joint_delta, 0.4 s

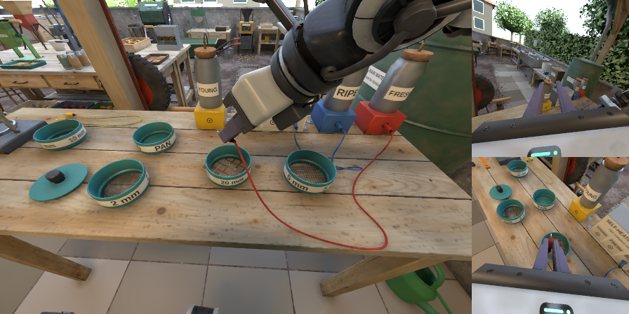R joints 134 28 -105 118 -76 47 41, 415 52 1024, 39 50 -77, 79 -61 -1, 11. L joints 169 102 -114 105 123 -66 -173, 425 394 1247, 80 -59 -10, -51 -76 41, 30. Torso joints 244. Base. Camera 152 9 1217, 71 8 -70, 11 -99 0

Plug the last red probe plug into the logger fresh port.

R524498428448446531611489 L501498500498501499501500 T498 B500500500
